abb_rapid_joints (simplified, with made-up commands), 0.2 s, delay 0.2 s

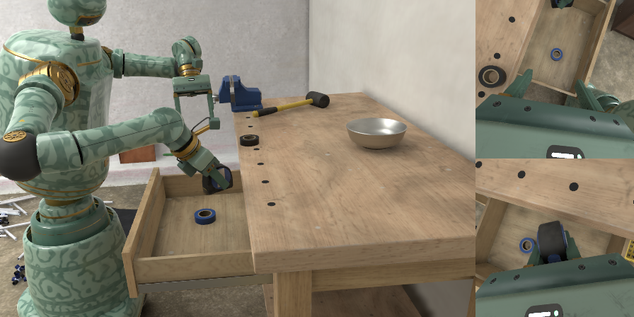R joints 35 77 -23 119 -123 67 -15, 537 -351 171, 50 29 -82, 50 -86 1, 32. L joints 95 13 -70 106 -130 95 -21, 476 -93 270, 8 -51 -86, -99 -15 0, 84. Torso joints 172. Camera 562 -1279 590, 2 93 -36, 100 -5 -6
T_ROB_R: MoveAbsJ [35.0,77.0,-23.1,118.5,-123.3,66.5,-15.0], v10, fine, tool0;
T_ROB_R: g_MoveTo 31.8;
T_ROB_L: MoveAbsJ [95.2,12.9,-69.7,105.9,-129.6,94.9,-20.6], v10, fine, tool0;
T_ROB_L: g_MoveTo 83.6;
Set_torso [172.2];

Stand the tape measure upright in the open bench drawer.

T_ROB_R: MoveAbsJ [25.1,72.2,-26.9,112.8,-128.3,53.7,-14.2], v300, fine, tool0;
T_ROB_R: g_MoveTo 0.0;
T_ROB_L: MoveAbsJ [95.3,12.9,-69.7,106.0,-129.7,95.0,-20.5], v10, fine, tool0;
